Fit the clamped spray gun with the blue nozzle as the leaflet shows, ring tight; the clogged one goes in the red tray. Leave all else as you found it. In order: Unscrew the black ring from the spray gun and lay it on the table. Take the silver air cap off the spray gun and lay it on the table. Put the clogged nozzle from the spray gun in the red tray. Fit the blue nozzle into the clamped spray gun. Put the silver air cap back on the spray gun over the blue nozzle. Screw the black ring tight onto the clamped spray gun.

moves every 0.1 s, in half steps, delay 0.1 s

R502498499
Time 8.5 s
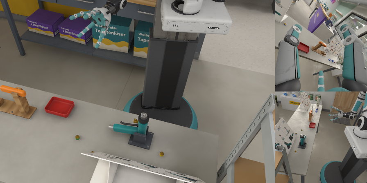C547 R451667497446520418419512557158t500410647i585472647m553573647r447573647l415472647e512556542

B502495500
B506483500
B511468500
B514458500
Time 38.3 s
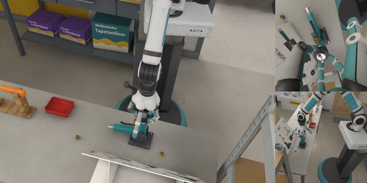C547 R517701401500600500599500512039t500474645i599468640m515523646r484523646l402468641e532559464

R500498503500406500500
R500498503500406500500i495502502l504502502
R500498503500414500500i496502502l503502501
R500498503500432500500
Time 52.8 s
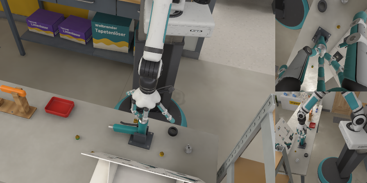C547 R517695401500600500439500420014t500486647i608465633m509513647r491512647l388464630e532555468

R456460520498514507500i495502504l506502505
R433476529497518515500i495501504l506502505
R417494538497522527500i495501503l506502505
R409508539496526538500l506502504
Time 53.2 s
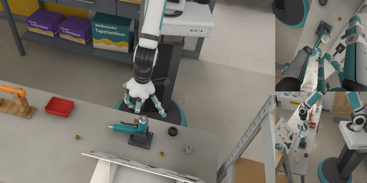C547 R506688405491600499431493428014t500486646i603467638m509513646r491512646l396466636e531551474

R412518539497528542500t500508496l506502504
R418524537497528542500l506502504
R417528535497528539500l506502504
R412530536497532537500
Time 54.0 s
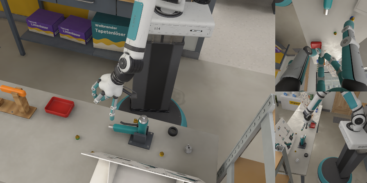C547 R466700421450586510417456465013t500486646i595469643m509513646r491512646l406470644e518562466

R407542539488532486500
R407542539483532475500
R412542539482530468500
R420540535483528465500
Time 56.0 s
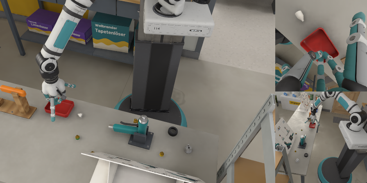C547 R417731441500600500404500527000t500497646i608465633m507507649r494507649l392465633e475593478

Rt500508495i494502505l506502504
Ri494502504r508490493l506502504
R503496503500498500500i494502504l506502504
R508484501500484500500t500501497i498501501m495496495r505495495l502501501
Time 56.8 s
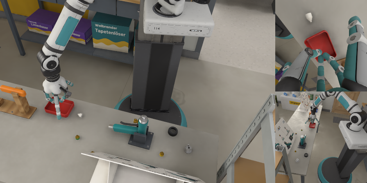C547 R422726439500600501400500498020t500482647i607465634m511515646r490514647l393465634e479587477

R542496485499434498500
R539502487499434498500m502503500
R539504487500434500500l497499497
R540508489500434500500
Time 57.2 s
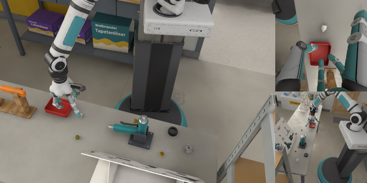C547 R430726436500600500413500450043t500470646i611464631m518524647r483524647l390464632e482585475

R540510489500436500500
R539512487500436500500
R539516487500436500500
R538524488500438500500
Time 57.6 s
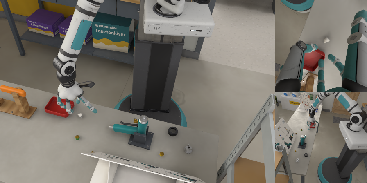C547 R439729433500600500448500415043t500470646i611464631m517524647r483524647l388463630e485584471

R533530490500444500500
R523536493499464498500
R510540499499486498500
R503532503
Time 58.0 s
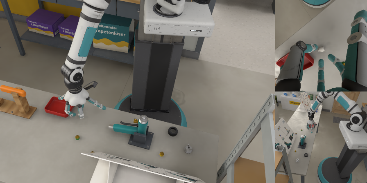C547 R444735431500600500478500402043t500470646i611464631m517524647r483524647l388463630e486588469

R500520503498500501500
R501510502
hold
hold
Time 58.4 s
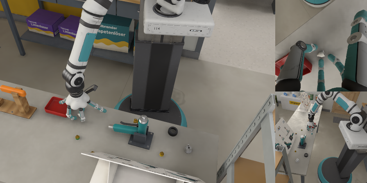C547 R444741431500600500480500402043t500470646i611464631m517524647r483524647l388463630e484592468

Rm499499500r501498500l499500499
Rt500504501m497496500r503495500
Rt500507501m495493500r505493500
Rt500510500m494491500r507491499
Rt500511499m493491499r507491499
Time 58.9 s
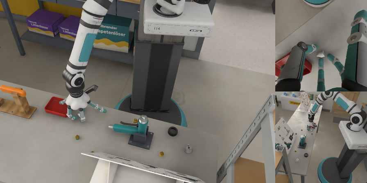C547 R444741431500600500479500402032t500475647i611464631m514520647r486519647l389464631e484592468

Rt500511499m493490499r504495499
Rt500505500m497495500r503495500
Rt500501499m499499499r501498499
Rt500504496i500500499m497497496r504495496l499500499
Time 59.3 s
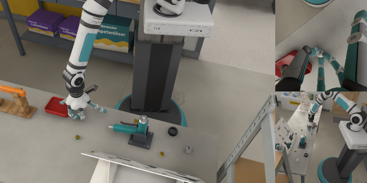C547 R444741431500600500479500402016t500484647i611464631m510512648r490513648l389464631e484592468

Rt500509494i497501503m495494495r506493494l503501502
Rt500507496i494502505m496496497r505495496l506502505
Ri494502505l506502505
Ri494502505m496497498l504501503
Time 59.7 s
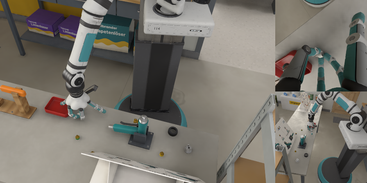C547 R444741431500600500479500402015t500484646i606465635m509512646r491512646l396466637e484592468

Ri494502504r504494497
Ri496501503l502501501
R501496502
R501482502
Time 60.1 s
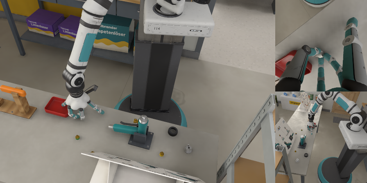C547 R444741431500600500479500402015t500485646i598468641m509512646r490512647l402468641e484592468

R501464502500502500500
R497448503500520500500
R494436505500540500500
R488436508500552500500r506494495
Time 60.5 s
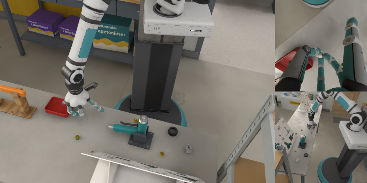C547 R444734431500600500473500404015t500485646i600467640m509512646r490512647l405469643e486587469

R479442510500558500500t500507497m495496497r506493495
R474452512502560499500t500508496r507492495
R468462515502558499500t500509495m494495496
R461472516500558500500
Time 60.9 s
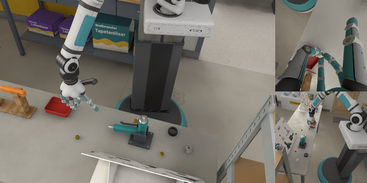C547 R439721433500600500432500427014t500485646i600467640m508512646r491512646l405469643e487578475

R456480517500558500500r507491494
R456490520500558500500t500508496
R456500520500558500500m497497498r506490493
R456510520501558502500m499500500r506488493
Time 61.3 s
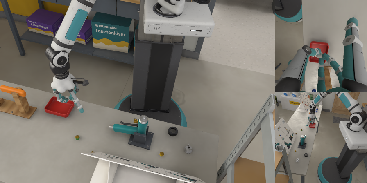C547 R430718436500600500409500458010t500487645i600467640m506509644r492513647l405469643e484579477

R458520518500558503500
R463534516498558501500
R468544515500556500500
R481544511500544500500
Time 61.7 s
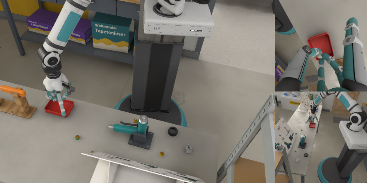C547 R420724440500600500400500507011t500486645i600467640m506509644r491513647l405469643e477589479

R492536507498530501500m498501500r505487492
R500520503500516503500
Rt499505498m500504502r505489494l496498497
Rm501504502
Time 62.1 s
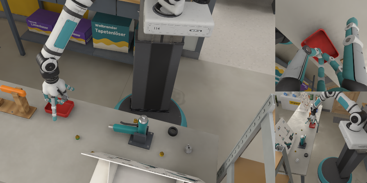C547 R418731441500600500403500526011t500486645i600467640m506509644r491513646l405469643e476593478

Rr505489494
R501498502t499505497m501501500r504491495
R501510502t500504498i501500499m500497498r503495497l494498496
R503526500i502500499
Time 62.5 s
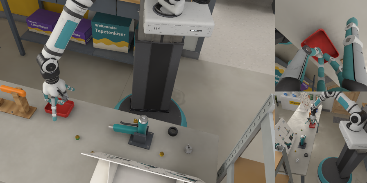C547 R418731441500600500403500526014t500484646i600467640m507512646r491512646l405469643e475594478

R503532500l493498495
R501528502t500504498r502495498l496499497
R503522503t500502499i501499499m499500500r501498499l499500500
R501512502t500499500i499500501m500501500r499500500l501500501
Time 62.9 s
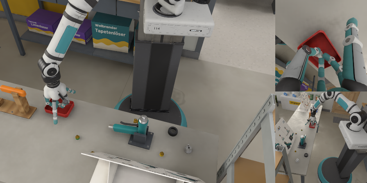C547 R418738441500600501403500526013t500484646i600468640m508510645r492513646l402468641e474599477

R501504502
R501500502t500499500m501502501r500500499
Rt500499500r500501500
Rt500498500i501500499m502503501r498503500
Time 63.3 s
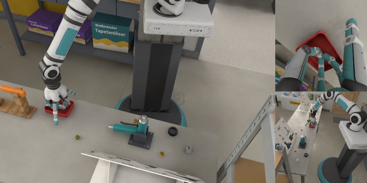C547 R418740441500600501403500526015t500483647i598468641m508511645r491514646l402468641e474600477

Rt500495500i504499497m504505500r496504500l496499497
Ri509497493m504505501l492497494
Ri510497492l489497491
R501496502i509497492m502503501
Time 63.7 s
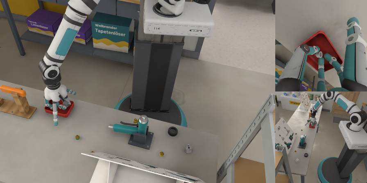C547 R418740441500600500403500526026t500478647i604466637m511516646r488517646l398466638e474600477

R501482502i507498494l492498493
R501462502499502498500
R507448496499506498500
R514446488500510500500t500499500m501501500r499501500l498499498
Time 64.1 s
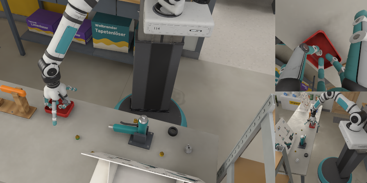C547 R418736440500600500404500526028t500477647i612464630m513518646r487518646l389464631e475597477

R528448468500518500500t500498500m502502500r498502500
R543452446499526498500
R551462434500532497500m501501500
R556474433500534497500
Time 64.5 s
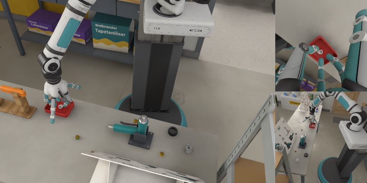C547 R425724431500600499409501542033t500476647i613464629m514520646r486519646l387463629e482587474

R554482434500536497500
R551486437499536496500
R548490437499536496500
R550494438500536494500
